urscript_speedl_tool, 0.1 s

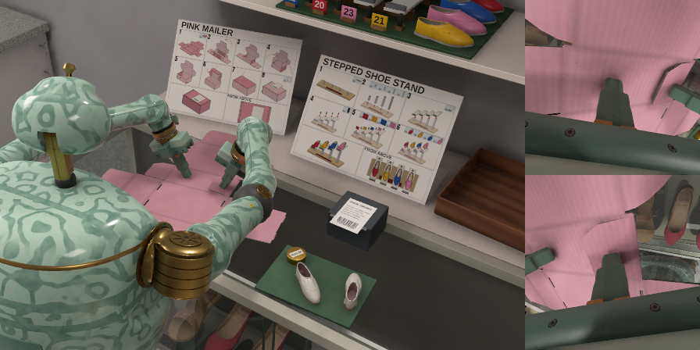R -85 1086 1411, -40 91 15, 85 42 -32, 0. L -195 1089 1462, 40 91 -15, 85 -42 -32, 0. Base. Camera 1105, 1 60 80, 100 -2 0

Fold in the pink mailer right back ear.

speedl(in_tool([0.001, 0.003, 0.003, 0.00, 0.00, 0.00]), a=5) # right
rq_move(255) # right
speedl(in_tool([-0.011, -0.082, -0.151, 0.24, 0.00, 0.00]), a=5) # left
rq_move(254) # left
set_base([0.000, 0.000, 0.00])
